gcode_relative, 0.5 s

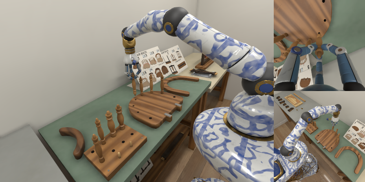R 663 -47 204, 0 1 -100, 91 42 0, 13, tips 0 -15 146, 12 7 146, -13 7 146. Base. Camera 85 533 537, 61 -64 -47, -75 -65 -9

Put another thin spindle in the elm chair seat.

G91 G1 X0.2 Y-1.5 Z-33.4 A0.0 B0.0 C0.0 S0.0
